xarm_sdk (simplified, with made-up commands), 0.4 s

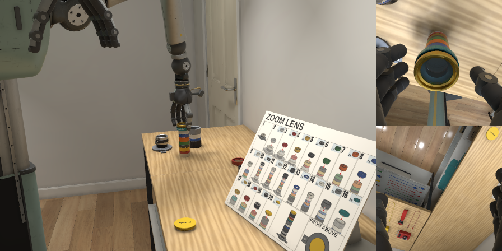R 515 46 1348, 0 0 -100, 0 100 0, 126, tips 0 -75 145, 23 74 147, 0 74 147, -23 74 147. L 30 682 989, 0 -1 -100, 96 -28 0, 76, tips 0 48 145, 23 -46 147, 0 -46 147, -23 -46 147. Base. Camera 1231 -270 1363, -75 61 -24, 64 77 -5
right.set_servo_cartesian([514.7, 45.6, 1348.0, -179.9, -0.1, 180.0])
right.set_gripper_position(850)
right.move_thumb(0.0, -75.3, 145.1)
right.move_index(23.0, 73.6, 146.7)
right.move_middle(0.0, 73.6, 146.7)
right.move_ring(-23.0, 73.6, 146.7)
left.set_servo_cartesian([30.5, 681.6, 989.0, 179.9, 0.5, 73.6])
left.set_gripper_position(513)
left.move_thumb(0.0, 47.7, 144.9)
left.move_index(23.0, -46.4, 146.8)
left.move_middle(0.0, -46.0, 146.6)
left.move_ring(-23.0, -46.5, 146.9)
base.move(0.0, 0.0, 0.0)

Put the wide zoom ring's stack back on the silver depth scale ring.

right.set_servo_cartesian([514.8, 44.9, 1348.0, -179.9, -0.1, 180.0])
left.set_servo_cartesian([30.4, 681.6, 1014.5, 179.9, 0.6, 73.6])
left.set_gripper_position(519)
left.move_thumb(0.0, 48.3, 144.9)
left.move_index(23.0, -47.3, 146.8)
left.move_middle(0.0, -46.8, 146.6)
left.move_ring(-23.0, -47.4, 146.9)
base.move(0.1, 0.0, 0.0)
